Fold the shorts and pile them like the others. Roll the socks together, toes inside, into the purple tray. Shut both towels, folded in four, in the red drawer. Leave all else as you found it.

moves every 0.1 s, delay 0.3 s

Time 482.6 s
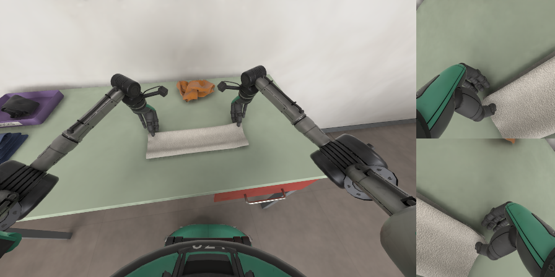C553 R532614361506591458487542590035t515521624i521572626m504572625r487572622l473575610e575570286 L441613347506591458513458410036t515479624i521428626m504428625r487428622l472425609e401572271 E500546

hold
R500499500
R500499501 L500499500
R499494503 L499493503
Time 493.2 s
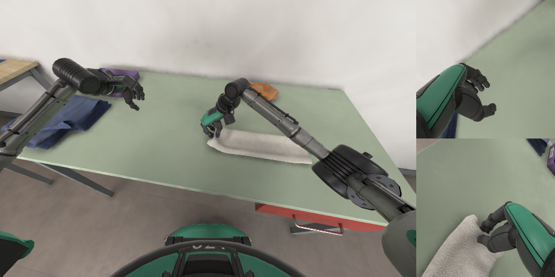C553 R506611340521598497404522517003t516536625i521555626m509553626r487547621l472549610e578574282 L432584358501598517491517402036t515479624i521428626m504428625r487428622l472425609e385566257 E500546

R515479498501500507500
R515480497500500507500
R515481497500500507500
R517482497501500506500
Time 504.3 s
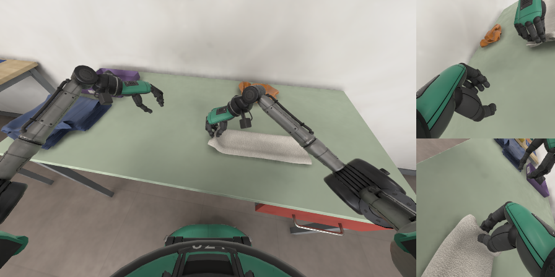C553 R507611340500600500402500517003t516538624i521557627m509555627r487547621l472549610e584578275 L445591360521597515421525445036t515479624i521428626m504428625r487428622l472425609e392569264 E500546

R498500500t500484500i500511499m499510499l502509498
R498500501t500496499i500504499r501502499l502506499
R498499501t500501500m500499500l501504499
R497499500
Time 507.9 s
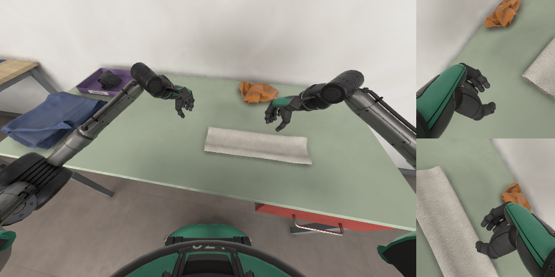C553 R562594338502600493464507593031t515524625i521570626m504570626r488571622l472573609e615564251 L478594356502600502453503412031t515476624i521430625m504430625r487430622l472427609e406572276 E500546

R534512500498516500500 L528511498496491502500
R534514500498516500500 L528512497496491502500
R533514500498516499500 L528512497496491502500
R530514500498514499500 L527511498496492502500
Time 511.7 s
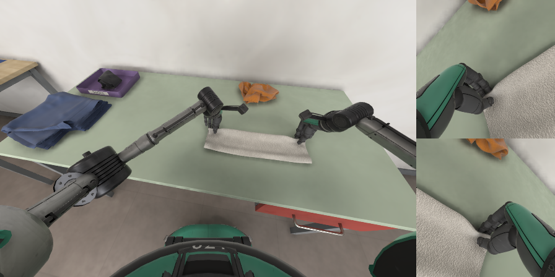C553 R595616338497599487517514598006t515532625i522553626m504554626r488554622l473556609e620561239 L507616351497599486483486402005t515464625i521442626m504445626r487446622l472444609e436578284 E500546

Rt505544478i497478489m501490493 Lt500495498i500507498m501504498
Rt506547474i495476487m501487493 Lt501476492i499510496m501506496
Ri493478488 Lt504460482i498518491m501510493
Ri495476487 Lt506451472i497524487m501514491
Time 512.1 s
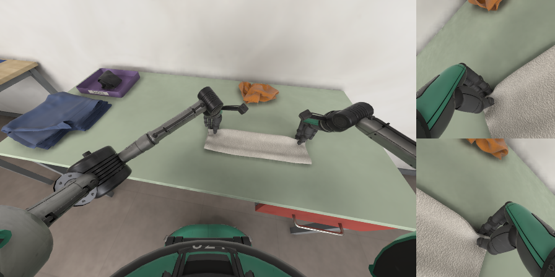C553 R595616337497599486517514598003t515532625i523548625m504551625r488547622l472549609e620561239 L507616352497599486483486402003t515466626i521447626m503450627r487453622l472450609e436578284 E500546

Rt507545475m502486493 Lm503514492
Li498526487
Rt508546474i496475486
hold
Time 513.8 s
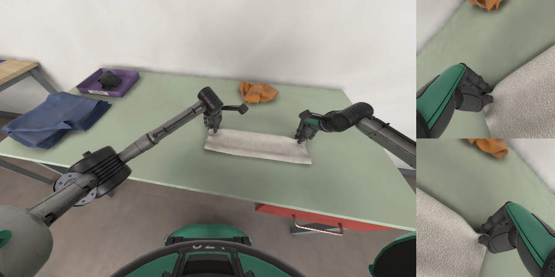C553 R595616337497599486517514598000t514536624i522549625m502550626r488547622l472549609e620561239 L507616351497599486483486402000t516461625i521446626m502450626r487453622l472451609e436578284 E500546

R498481490503500499500 L498482491503500499500
R499481488505500499500 L498482490505500499500
R497482488505500499500e512456490 L498483489505500499500
R495484489505500500500e511432498 L498485489505500499500
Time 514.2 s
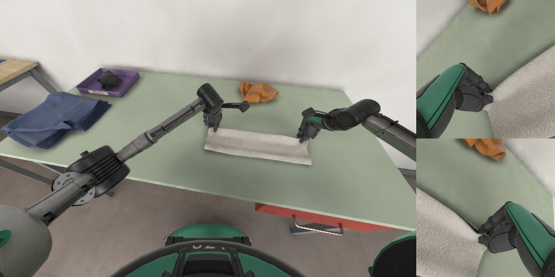C553 R595613336497599487517514598000t514536624i522549625m502550626r488547622l472549609e622557237 L507612350497599486483486402000t516461625i521446626m502451626r487453622l472451609e435577284 E500546

R497486488504500500500e505423501 L498486490505500499500
R500488486504501500500e498434500 L498488490504500500500
R500490488503500500500 L498490491503500500500
R500492491502500500500 L499493493502500500500t506455473
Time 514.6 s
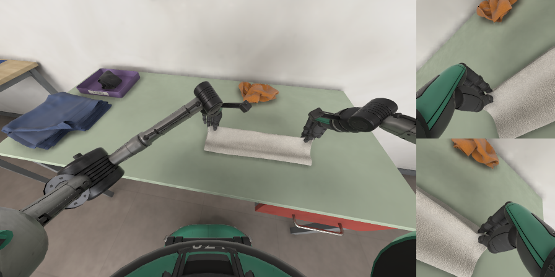C553 R594606332499600494517506598000t514536624i522550625m502550626r488547622l472549609e627538234 L506605346499600493483493402000t516461625i521446626m502450626r487453622l472451609e431578283 E500546

R500495495501500500500 L500496495
hold
Lm503514492
hold
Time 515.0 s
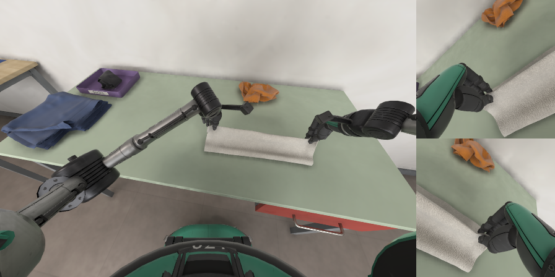C553 R594600327500600500517500599000t514536624i522550625m502550626r488547622l472549609e626517234 L506600342500600499483499401000t516461625i521446626m502450626r487453622l472451609e429579282 E500546

hold
hold
R499496497 L499496497
R498492493 L499491494
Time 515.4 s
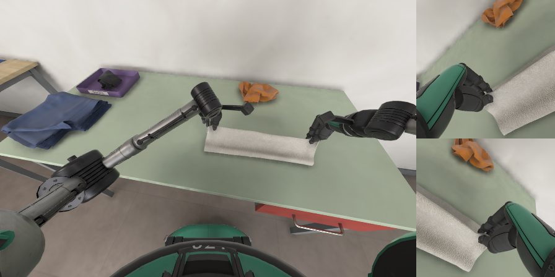C553 R593600326500600500517500598000t514536624i522550625m502550626r488547622l472549609e625516233 L505600341499600499483499401000t516460625i521446626m503450626r487453622l472451609e428579282 E500546

R498486490 L498486491501500499500
R498483487 L497483488
R497480486 L497481487500500500500
R498479487 L498479488
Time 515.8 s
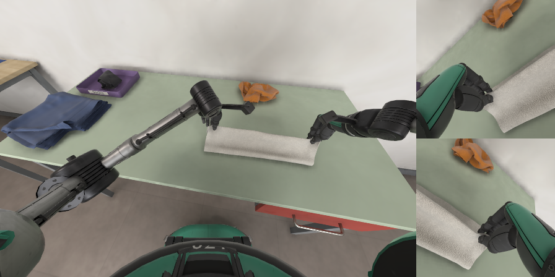C553 R593598325500600500517500599000t514536624i522550625m502550626r488547622l472549609e625513232 L505597340500600499483499401000t516460625i521446626m503450626r487453622l472451609e428578282 E500546

R498478489 L499478490e500492507
R498478491 L499477491
R498477493 L498477493
R499476495 L499476495
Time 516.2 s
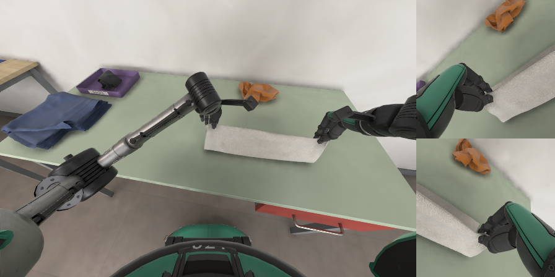C553 R592589320500600501517499599000t514536624i522550625m502550626r488547622l472549609e621502228 L504589335500600500483500401000t516460625i521446626m503450626r487453622l472451609e427578282 E500546

R500476496 L499476497
R500476498e488483490 L500476497
R500476498 L500475498
R500475498 L500475498
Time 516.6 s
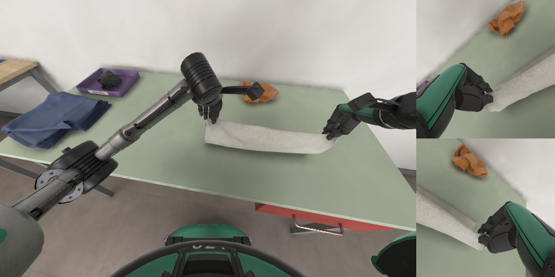C553 R591579317500600500517500599000t514536624i522550625m502550626r488547622l472549609e616493223 L504580332500600500483500401000t516460625i521446626m503450626r487453622l472451609e428574285 E500546

R500475498 L500475499e502483511
R500475499 L500475499e498477513
R500475500501500500500 L499475500501500500500e495474513
R500476500502500499500e500505487 L500475500502500500500e494475511
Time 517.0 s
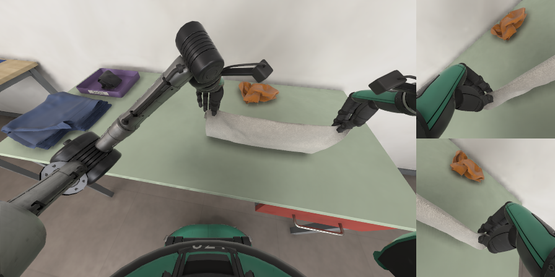C553 R591569316500600500517500599000t514536624i522550625m502550626r488547622l472549609e612487218 L504569331500600500483500401000t516460625i521446626m503450626r487453622l472451609e431570289 E500546

R500478500503500499500e505510488 L500477500503500500500e493475509
R500481500e504509490 L500480499503500500500e492477507
R500485499502500500500e501504493 L500484499502500499500e493482505
R499489500 L499489500e495487503
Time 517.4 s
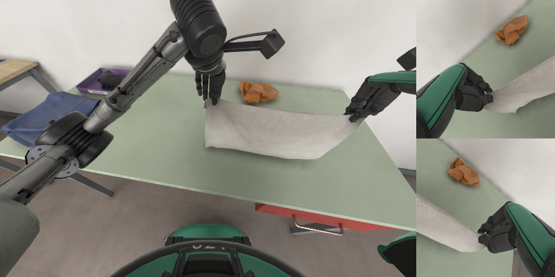C553 R591559316501600503517497598000t514536624i522550626m502550626r488547622l472549609e610486212 L504559331500600502483502402000t516460625i521446626m503450626r487453622l472451609e430560294 E500546

R499493500 L499494501
L500498500
hold
L500499500501500500500
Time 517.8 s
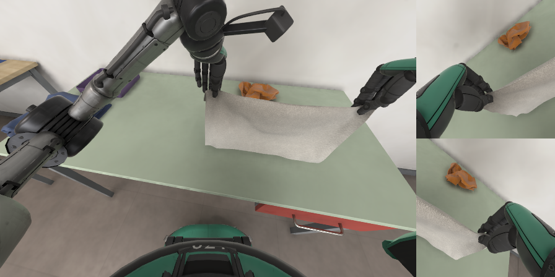C553 R591554316501600505517495598000t514536624i522550626m502550626r488547622l472549609e611489209 L504553331501600505483505402000t516460625i521445626m503450626r487453622l472451609e427552296 E500546

hold
hold
hold
R500500500
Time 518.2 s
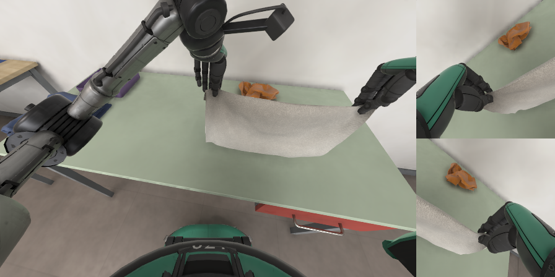C553 R591553316501600505517495598000t514536624i522550626m502550626r488547622l472549609e611489209 L504553331501600505483505402000t516460625i521445626m503450626r487453622l472451609e427551296 E500546

hold
hold
R500502502502500500500 L500502502501500500500
R501505505504500499500 L501506504503500499500e492497499
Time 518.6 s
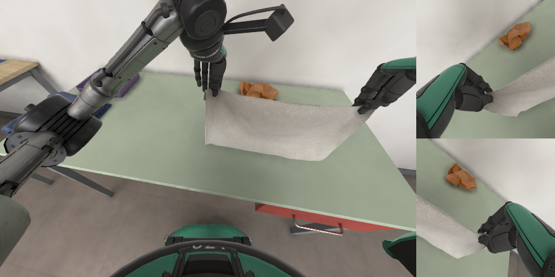C553 R591553316501600505517495598000t514536624i522550626m502550626r488547622l472549609e611489209 L504553331501600505483505402000t516460625i521445626m503450626r487453622l472451609e427551296 E500546

R501509508505500499500 L501510508505500499500e487494498
R502512510506500499500 L501511510507500499500e488498497
R502513511507500499500 L502512512507500499500
R502513512507500499500 L502514513507500499500
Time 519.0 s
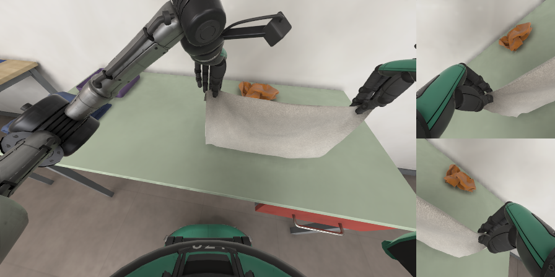C553 R592554317501600508517492598000t514536624i522550626m502550626r488547622l472549609e611489210 L504554332501600507483507402000t516460625i521445626m503450626r487453622l472451609e426551296 E500546

R502513513506500499500 L502514514506500499500
R502513514506500499500 L502513514505500498500
R502512515505500499500 L503512514505500498500
R502511515505500499500 L503512514505501499500
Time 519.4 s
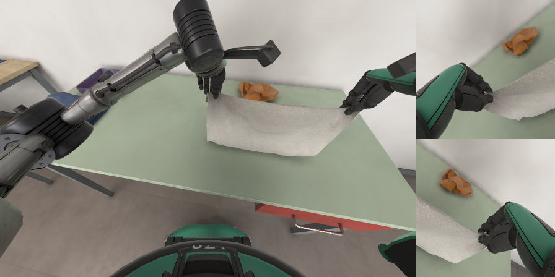C553 R593560323503598517517482597000t514536624i522550626m502550626r488547622l472549609e613490213 L505560338502598518483518403000t516460625i521445627m503450626r487453622l472451609e422552295 E500546

R503512515505501499500 L503512514505501499500e500510497
R503512514505501499500 L502512515505500499500e501511496
R502512514505500499500 L502513514505500499500m502515492
R502512514505500499500 L502512514505500499500
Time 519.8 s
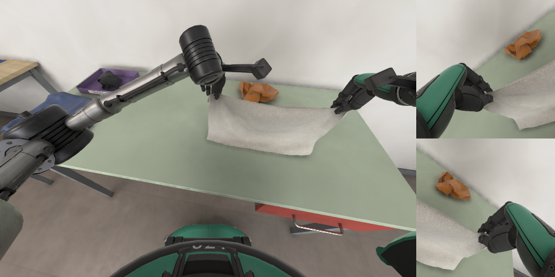C553 R593565329504597524517475595000t514537624i522550626m502550626r488547622l472549609e618497218 L506565345504597524483525405000t516460625i521445627m503450626r487453622l472451609e421555293 E500546

R502514513505500499500 L502514513504500499500
R502513514505500499500 L502513513505500499500
R502513514505500499500 L502514513505500499500
R502513513505500499500 L502515513505500499500
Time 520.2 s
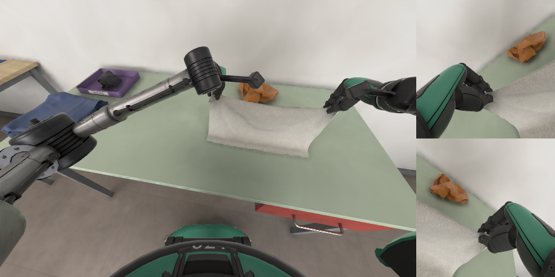C553 R595571335505595531517469594000t514537624i522550626m502550626r488547622l472549609e623506223 L507571351505595530483531406000t516460625i521445627m504450626r487453622l472451609e421559292 E500546

R502514512505500500500 L502514513505500499500
R502514512505500499500 L502514512505500499500
R502514513504500499500 L502515512505500499500
R502514513504500499500 L502515512505500499500
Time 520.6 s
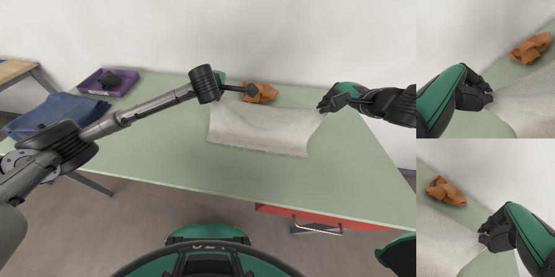C553 R596577341507593537516462591000t514537624i522550626m502550626r488547622l472549609e626516227 L508577357507593537484537409000t516460625i521445627m504450626r487453622l472451609e421562291 E500546

R502513511505500500500 L502513511504500499500
R502512509505500500500 L501512509504500499500e501503500
R501509507503500499500 L501509507
R500506505502500499500 L500506505502500500500
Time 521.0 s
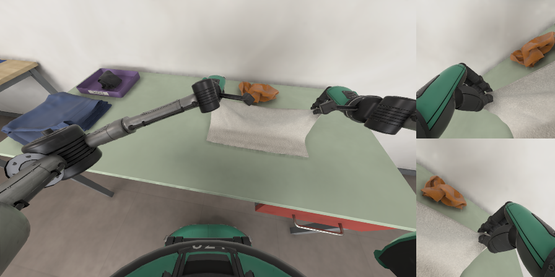C553 R597583347507590542516457589000t514537624i522551626m502550626r488547622l472549609e627525231 L509583362507590543484543411000t516460625i521445627m504450626r487453622l472451609e422564290 E500546

R500502503 L501503502502500500500
hold
hold
hold
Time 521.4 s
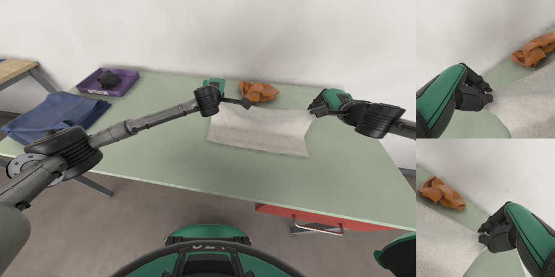C553 R597586350508588546515453587000t514537624i522551626m502551626r488547622l472549609e627530233 L510586365508589546484546413000t516459625i521445627m504450626r487453622l472451609e422565289 E500546

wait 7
R500503499501500500500 L500503499
R501507498502500500500 L500507498501500499500
R501512496502500500500 L500512497502500499500
R501515495503500500500 L500514496503500500500
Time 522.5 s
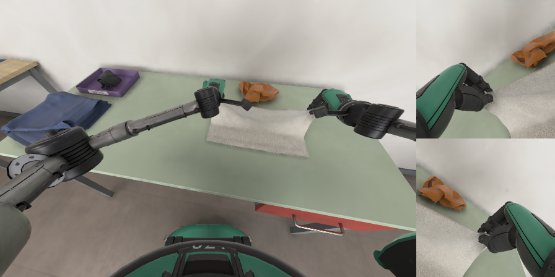C553 R597586350508588546515453587000t514537624i522551626m502551626r488547622l472549609e627531233 L510586365508588546484547413000t516459625i521445627m504450626r487453622l472451609e423566289 E500546

R500516494503500499500 L500516494504500500500
R500517494503500499500 L500517493504500499500
R500517493503500500500 L499518492503500499500i497529486
R499516492503500500500 L499516492503500500500
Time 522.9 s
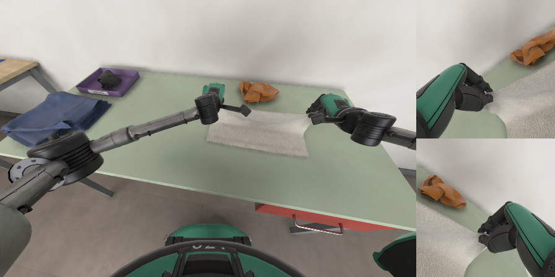C553 R598591349508587549515450585000t514537624i522551626m502551626r488547622l472549609e627531233 L510591364508587548485549414000t516459625i521445627m504450626r487453622l472451609e422568287 E500546

R498515491503500500500 L499516491503500500500e497506494
R498516490503500500500 L499516490503500499500
R498516489502500499500 L498515489
R498515489502500499500 L498515488502500500500
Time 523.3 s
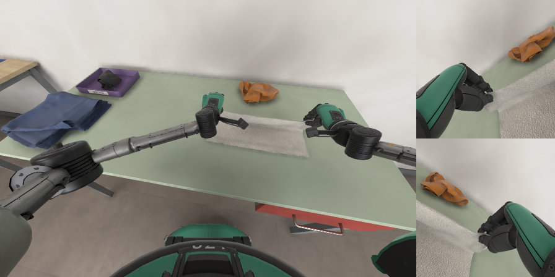C553 R598597346509585552515447584000t514537624i522551626m502551626r488547622l472549609e627533233 L510597362509585552485553416000t516460625i522445627m504449627r487453622l472451609e421572284 E500546

R498515488502500500500 L497515489502500500500
R499514489 L498514489
R498514489 L498513489
R498513489 L498512489
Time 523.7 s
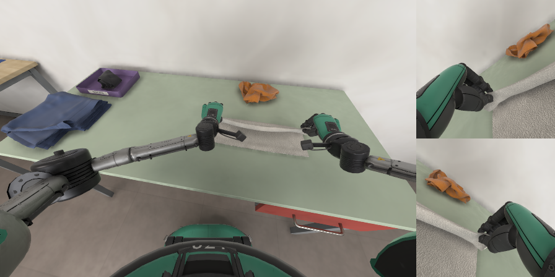C553 R597604342510583556514444581000t514537624i522551626m502551626r488547622l472549609e627534233 L509604357510583556486556419000t516460625i522445627m504450627r487453622l472451609e420576281 E500546

R498513489 L498511490
R498511490 L498509491
R499508493 L499508492e498501498
R499506494 L499505495
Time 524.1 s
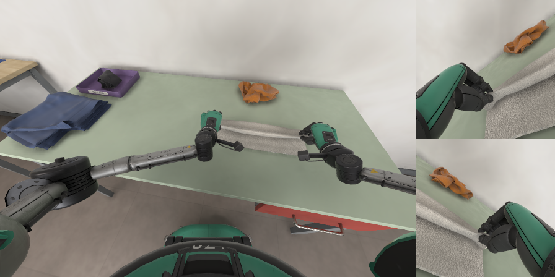C553 R596610337509582557514443581000t514537624i522551626m502551626r488547622l472549609e627536233 L508610353510582556486557419000t516460625i522445627m504450627r487453622l472451609e418578278 E500546

L499502498
L500501499
R500500500
hold
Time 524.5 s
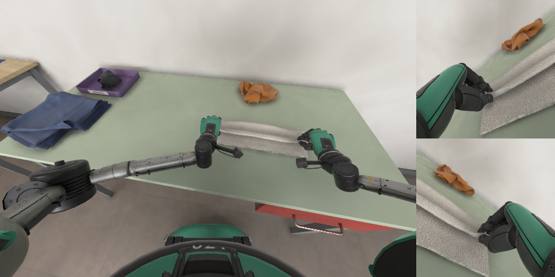C553 R596614334509582557514443581000t514537624i522551626m502551626r488547622l472549609e627537232 L508613349510582556486557419000t516460625i522445627m504449627r487453622l472451609e417579277 E500546

Rt507543476i496473486l500501500 Li497528486r500499500
R500499499t505530486i498485493m503495495r499508501l498507501 L500499499t503470484i498517492m501505495r499492501l498493501
R500498499t502501498i499508500m501512499r499521502l497519502 L499497499t500500497i499495498m500489498r499480501l498484502
R500497498t501480501i500523500m500527501r499530501l499525501 L499497498t499522500i499480499m500477499r500474500l500473500
R499497498t501475501i500523500m501522500r501519499l502521499 L500497498t498527500i498481499r501482499
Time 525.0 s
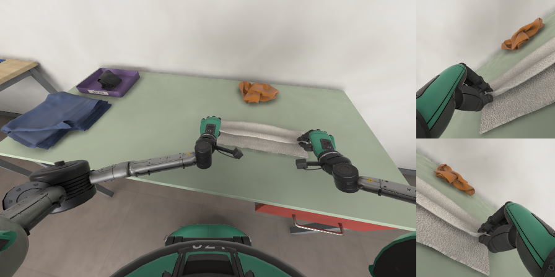C553 R595614334509582557514443581000t514537624i522551626m502551626r488547622l472549609e627537232 L508613349510582556486557419000t516460625i522445627m504449627r487453622l472451609e417579277 E500546

R499497497i500520499m501515499r501508498l502512498 L500497497t499523501i499482499m500483500r501490499l502489499
R499497497t500492499i500508499m501504498r501504498l502506499 L499497498t500509500i500493500m500492500r501493499l501494499
R500498497t501496499i500502499 L499498498m500497500
R500498498t501497500 L500498497i500501500
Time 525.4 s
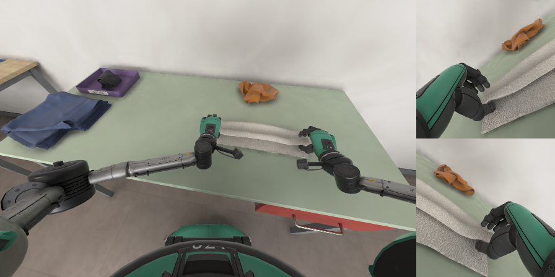C553 R595613333510582557514443581040t515520625i521574626m503576626r487575623l471576610e627535232 L508612348510582556486557419038t515480624i521426626m504427625r487427622l471424610e417579276 E500546

R499498498 L500498497i500501500
R499498497 L499498497t500499500
R499498496t499500500 L499498497t500499500
R500498496t499501500 L499498496
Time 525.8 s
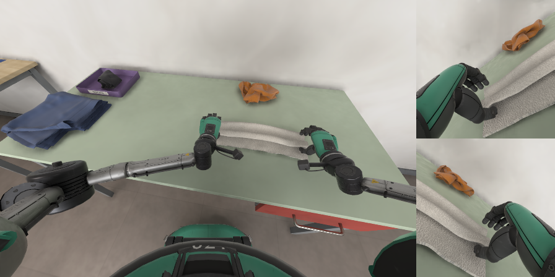C553 R595612332509582556514443581048t515515624i521578625m504578625r488578621l473580610e627534232 L507612347510582556486557419047t515485624i521422625m504422625r488421621l472420609e416579276 E500546

R500498496t500502500 L499498496
R499499497 L499499496
R499499496t500501500 L500499496
R499499496 L500499496
